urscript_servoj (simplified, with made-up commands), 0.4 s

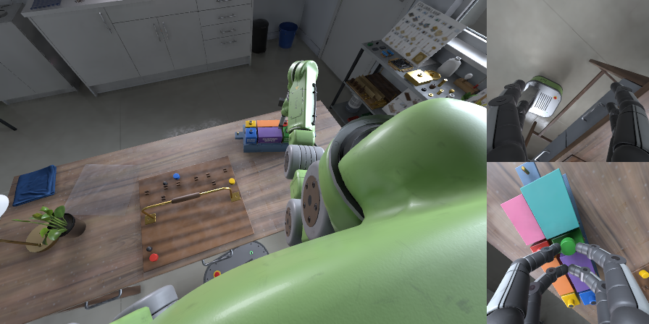R joints 36 3 65 40 130 138 -39, 476 -470 141, 2 3 -100, -66 75 1, 20, tips 18 -17 147, 18 19 147, -18 7 143, -18 -7 143. L joints 93 -20 75 55 125 142 -121, 64 597 124, 0 0 -100, 89 45 0, 126, tips 18 74 147, 18 -74 147, -18 -74 147, -18 74 147. Torso joints 805. Base. Head -30 60. Camera 90 -33 775, 43 -25 -87, -50 -87 0
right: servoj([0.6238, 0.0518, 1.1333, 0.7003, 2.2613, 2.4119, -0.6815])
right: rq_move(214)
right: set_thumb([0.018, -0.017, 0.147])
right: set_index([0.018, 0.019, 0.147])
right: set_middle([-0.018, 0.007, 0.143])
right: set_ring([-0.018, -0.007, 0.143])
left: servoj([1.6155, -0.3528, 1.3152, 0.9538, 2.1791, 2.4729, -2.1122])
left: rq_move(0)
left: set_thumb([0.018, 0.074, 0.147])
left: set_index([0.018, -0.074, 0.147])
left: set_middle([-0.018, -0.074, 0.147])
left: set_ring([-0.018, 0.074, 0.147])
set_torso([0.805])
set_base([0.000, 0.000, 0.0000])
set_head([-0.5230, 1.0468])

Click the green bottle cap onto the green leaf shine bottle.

right: servoj([0.6229, 0.0513, 1.1207, 0.7080, 2.2708, 2.4000, -0.6719])
right: rq_move(245)
right: set_thumb([0.018, -0.007, 0.144])
right: set_index([0.018, 0.004, 0.142])
right: set_middle([-0.018, 0.004, 0.142])
right: set_ring([-0.018, -0.004, 0.142])
set_base([0.000, 0.000, 0.0001])
